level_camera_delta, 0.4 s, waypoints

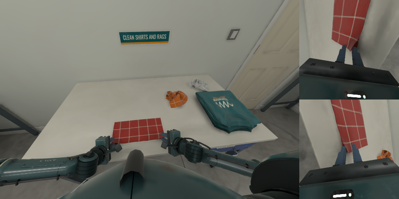R 78 546 273, -44 65 62, -6 -71 70, 20. L -208 547 245, 3 71 70, 7 70 -71, 20. Base. Head -7 43. Camera 1381, 0 68 73, 100 0 0

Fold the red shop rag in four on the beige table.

R504464469473500497514 L503464468473500497514 B500500500 E500500
